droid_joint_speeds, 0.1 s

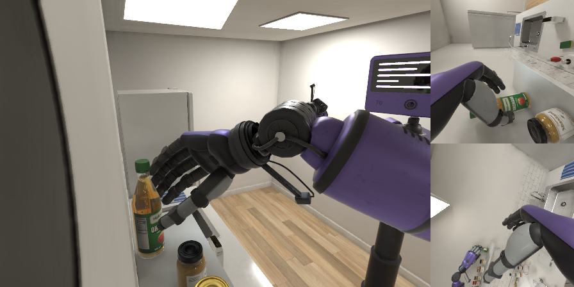R joints 64 43 -25 139 -113 63 -37, 560 -65 225, 3 99 12, 93 1 -36, 168, tips 26 -19 216, 37 182 218, 7 183 219, -22 184 213, -49 181 180. L joints 5 103 18 92 109 -52 -69, 758 815 118, 64 43 -64, -55 84 1, 84, tips 27 -27 217, 37 -137 219, 7 -137 219, -22 -138 213, -48 -142 191. Torso joints 774. Camera 475 1217 415, 35 -89 -29, -93 -37 -1

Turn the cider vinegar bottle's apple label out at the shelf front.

[-0.01, 0.01, 0.01, 0.00, 0.01, -0.01, -0.01, 0.00, 0.000, 0.000, 0.000, 0.000, 0.000, 0.000, 0.000, 0.000, 0.000, 0.000, 0.000, 0.000, 0.000, 0.000, 0.000, -0.36, 0.14, 0.13, -0.22, 0.24, 0.18, -0.22, 0.50, 0.000, 0.000, 0.000, 0.000, 0.000, 0.000, 0.000, 0.000, 0.000, 0.000, 0.000, 0.000, 0.000, 0.000, 0.000, 0.000]
